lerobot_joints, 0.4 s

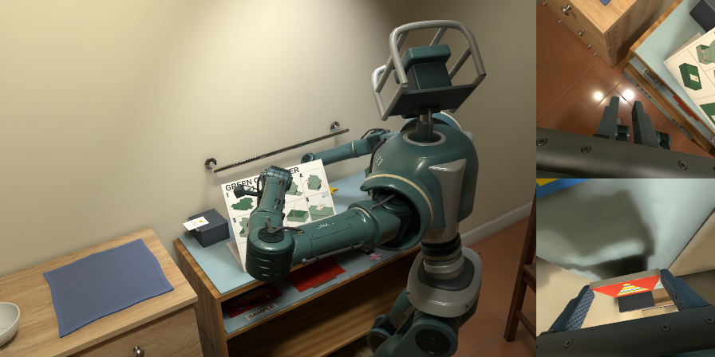R joints 58 43 -79 49 133 -45 98, 618 -297 814, 42 61 -67, -82 57 0, 95. L joints 105 64 -99 134 79 -81 71, 396 222 1038, 35 -2 -94, 0 -100 2, 20. Torso joints 423. Base. Camera -173 1117 1765, 45 -77 -46, -88 -47 -7
{"right_j1.pos": 58.3, "right_j2.pos": 43.4, "right_j3.pos": -79.0, "right_j4.pos": 48.6, "right_j5.pos": 133.2, "right_j6.pos": -45.4, "right_j7.pos": 97.8, "right_grip.pos": 86, "left_j1.pos": 105.1, "left_j2.pos": 64.0, "left_j3.pos": -98.6, "left_j4.pos": 133.9, "left_j5.pos": 79.4, "left_j6.pos": -81.2, "left_j7.pos": 70.8, "left_grip.pos": 18, "t1.pos": 422.6, "forward.pos": 0.0, "left.pos": 0.0, "turn_left.pos": 0.0}

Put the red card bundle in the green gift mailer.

{"right_j1.pos": 54.4, "right_j2.pos": 55.0, "right_j3.pos": -77.4, "right_j4.pos": 65.8, "right_j5.pos": 131.9, "right_j6.pos": -34.4, "right_j7.pos": 98.2, "right_grip.pos": 81, "left_j1.pos": 105.2, "left_j2.pos": 64.0, "left_j3.pos": -98.6, "left_j4.pos": 134.1, "left_j5.pos": 79.4, "left_j6.pos": -81.3, "left_j7.pos": 71.0, "left_grip.pos": 18, "t1.pos": 422.6, "forward.pos": 0.0, "left.pos": 0.0, "turn_left.pos": 0.0}
